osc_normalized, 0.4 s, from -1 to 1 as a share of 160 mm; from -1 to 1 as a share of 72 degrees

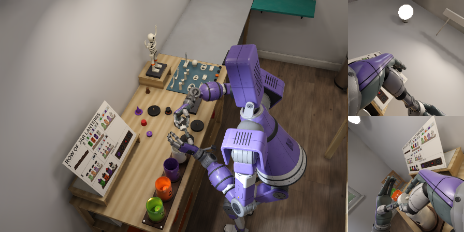R 422 -19 230, -48 84 -24, 87 49 0, 17, tips 15 25 124, 14 69 125, 7 45 63, -11 43 56. L 422 49 253, 73 -64 24, -48 -73 -49, 96, tips 15 10 124, 21 -101 126, 3 -103 125, -12 -104 122. Base. Camera 54 939 1552, 26 -59 -77, -94 -34 -6

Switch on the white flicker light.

[0.000, 0.000, 0.000, 0.000, 0.000, 0.000, 0.95, 0.000, 0.000, 0.000, 0.000, 0.000, 0.000, 0.000, 0.000, 0.000, 0.000, 0.000, 0.000, 0.049, 0.003, -0.047, 0.000, 0.000, 0.000, -1.00, 0.000, 0.000, 0.000, 0.000, 0.000, 0.000, 0.000, 0.000, 0.000, 0.000, 0.000, 0.000, 0.000, 0.000, 0.000]
